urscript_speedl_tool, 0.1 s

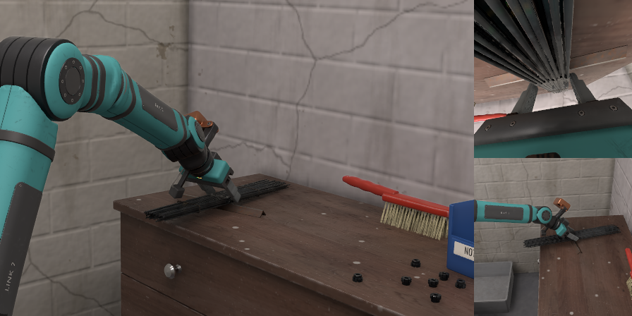R -21 479 1787, 40 70 59, -83 0 56, 61. Camera 511, 1 21 98, 100 -2 0

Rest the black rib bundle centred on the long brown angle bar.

speedl(in_tool([0.000, 0.000, 0.000, 0.00, 0.00, 0.00]), a=5)
rq_move(42)
